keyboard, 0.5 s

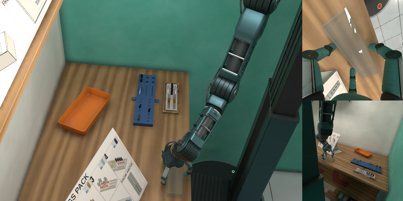R 162 1261 874, 0 100 0, 45 0 -89, 94, tips 0 -56 152, 48 27 153, -48 28 153. Base. Camera 1292, 4 70 71, 100 -6 0

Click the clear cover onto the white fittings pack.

> f4 x28 thumb 0 15 -1 index -17 -10 -2 middle 16 -10 -2
